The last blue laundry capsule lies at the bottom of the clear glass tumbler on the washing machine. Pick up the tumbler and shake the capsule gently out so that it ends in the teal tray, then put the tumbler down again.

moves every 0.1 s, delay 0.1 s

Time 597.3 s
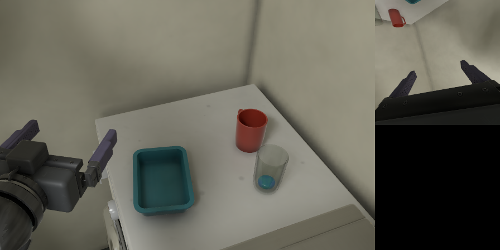C542 R457589348519515597402501519110e416507291

hold
R501500501499500499500
R501501503497499497500
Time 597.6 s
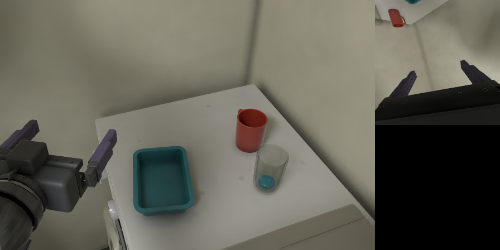C542 R457589348519515597402502519110e416507292

R503502507493497494500
R504503511490495492500
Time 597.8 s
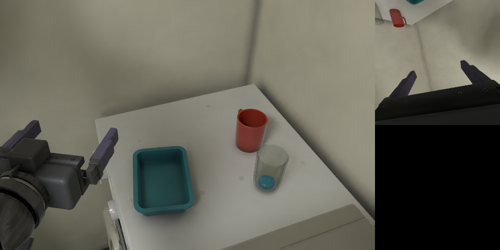C542 R458589349518519597402507517110e415506292

R507506515486494488500
R509509517482492485500
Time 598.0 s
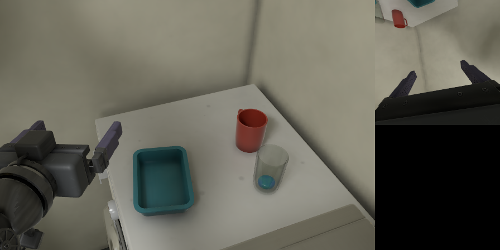C542 R459591352515527595402516511110e413505294

R512511518480491483500
R515514518479490483500
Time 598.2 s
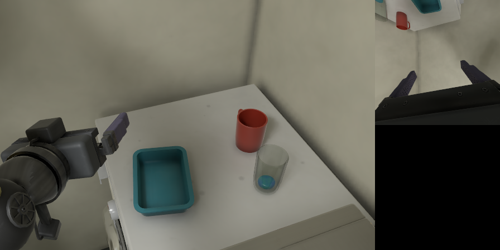C542 R462593356512539591404529501110e410504296

R517516518478489482500
R519517517478488482500
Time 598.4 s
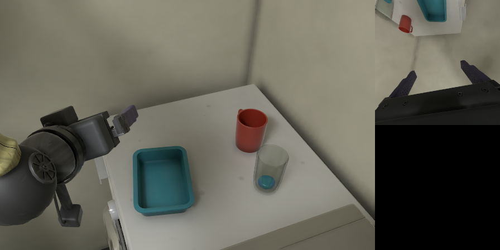C542 R466596360511552585410540487110e410505299

R520518516478488483500
R522520515479488483500
